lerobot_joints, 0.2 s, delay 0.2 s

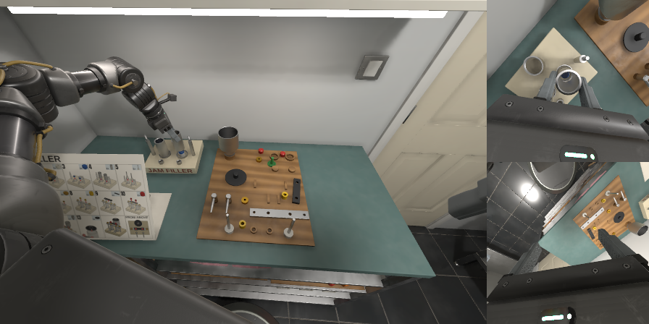R joints 151 41 -79 138 -69 59 -138, 268 -183 488, 11 16 -98, 20 96 18, 110. L joints 103 59 -116 74 -60 18 -111, 597 516 160, 25 -21 -94, -64 -77 0, 42. Torso joints 808. Base. Head 21 46. Camera 127 29 645, 64 25 -72, 36 -93 0
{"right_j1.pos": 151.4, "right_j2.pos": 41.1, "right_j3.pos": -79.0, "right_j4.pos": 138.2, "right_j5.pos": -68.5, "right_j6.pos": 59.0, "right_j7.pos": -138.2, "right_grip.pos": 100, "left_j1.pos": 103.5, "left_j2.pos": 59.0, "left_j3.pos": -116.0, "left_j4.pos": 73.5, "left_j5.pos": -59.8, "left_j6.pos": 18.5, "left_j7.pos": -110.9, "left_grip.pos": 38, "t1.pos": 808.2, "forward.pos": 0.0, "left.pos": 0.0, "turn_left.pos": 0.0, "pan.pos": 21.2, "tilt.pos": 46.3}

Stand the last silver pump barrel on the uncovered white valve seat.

{"right_j1.pos": 151.4, "right_j2.pos": 41.2, "right_j3.pos": -79.0, "right_j4.pos": 138.4, "right_j5.pos": -68.4, "right_j6.pos": 58.9, "right_j7.pos": -138.0, "right_grip.pos": 100, "left_j1.pos": 102.8, "left_j2.pos": 58.7, "left_j3.pos": -115.9, "left_j4.pos": 73.2, "left_j5.pos": -59.2, "left_j6.pos": 18.2, "left_j7.pos": -110.9, "left_grip.pos": 29, "t1.pos": 809.0, "forward.pos": 0.0, "left.pos": 0.0, "turn_left.pos": 0.0, "pan.pos": 21.1, "tilt.pos": 46.3}
